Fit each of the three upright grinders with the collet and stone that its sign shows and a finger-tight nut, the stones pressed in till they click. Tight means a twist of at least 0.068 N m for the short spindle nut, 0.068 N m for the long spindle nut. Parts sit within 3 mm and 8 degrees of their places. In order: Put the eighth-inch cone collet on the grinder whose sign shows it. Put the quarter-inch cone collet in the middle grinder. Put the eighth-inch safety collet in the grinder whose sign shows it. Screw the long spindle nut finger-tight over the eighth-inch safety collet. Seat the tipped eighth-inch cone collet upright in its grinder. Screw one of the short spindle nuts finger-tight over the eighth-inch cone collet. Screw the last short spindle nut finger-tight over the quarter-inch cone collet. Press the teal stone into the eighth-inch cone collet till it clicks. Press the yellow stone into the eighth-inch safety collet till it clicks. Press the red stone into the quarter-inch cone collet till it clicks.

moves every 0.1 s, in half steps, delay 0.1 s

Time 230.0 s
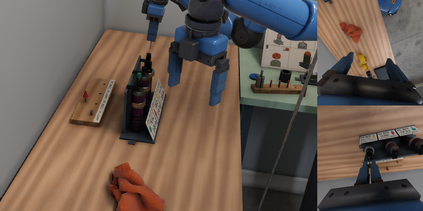C530 R501664641491599505487504401011e571637604 L521622474500600500575500434094e595586497

R494520507494500492500
R493522508495500490500
R494520507496500493500
R497516503497500495500
R500512500497500495500
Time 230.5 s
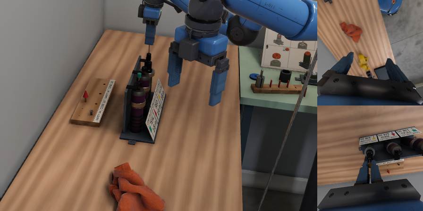C530 R499669643498600501487501401011e567635607 L521622474500600500575500434094e595586497

R500506500
hold
hold
R502506501
R504514501
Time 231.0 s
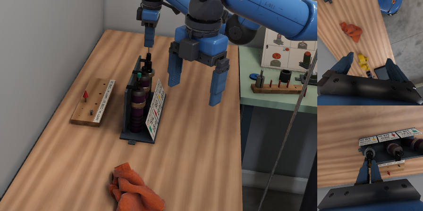C530 R499670643500600500487500401011e567635607 L521622474500600500575500434094e595586497

R506518502
R504522501
R504524501
R502526501
R502526501
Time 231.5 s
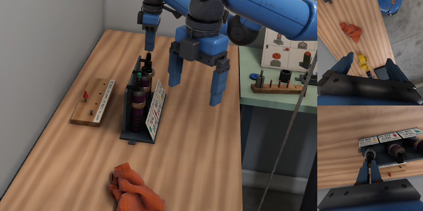C530 R500674643499600500487500401011e568636606 L522622474500600500575500434094e595586497

R502526499
R502524499
hold
hold
hold
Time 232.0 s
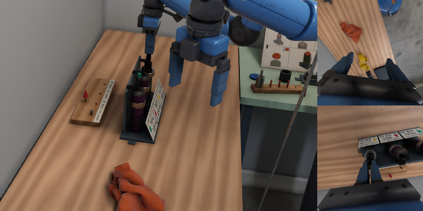C530 R500676643499600500487500401011e569636606 L522622474500600500575500434094e595586497

R500510500
R500506500
R500502500
R500500500500500500510
R500498500500500500500
hold
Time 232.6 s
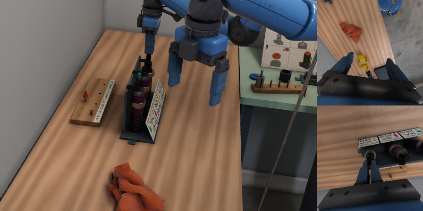C530 R500676643500600500487500401011e569636606 L521622474500600500575500434094e595586497

hold
hold
R500492500
R500484500
R500474500
